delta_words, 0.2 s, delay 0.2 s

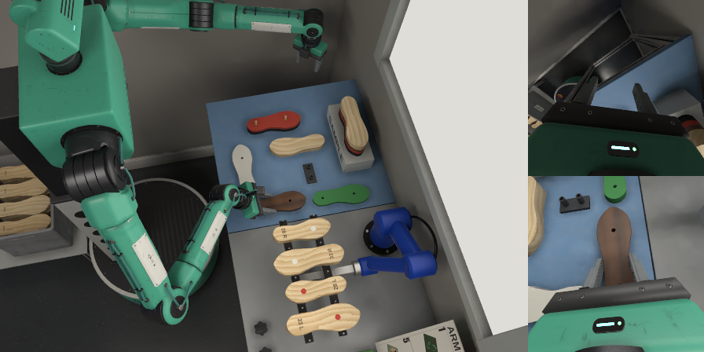R 17 1526 606, 67 73 17, 25 -1 -97, 48. L 158 1446 1123, 0 100 -1, 84 -1 -54, 66. Camera 1547, 0 91 42, 100 0 0

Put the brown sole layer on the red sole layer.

R left 1 up 38 away 26 tipaway 0 close 9 L right 0
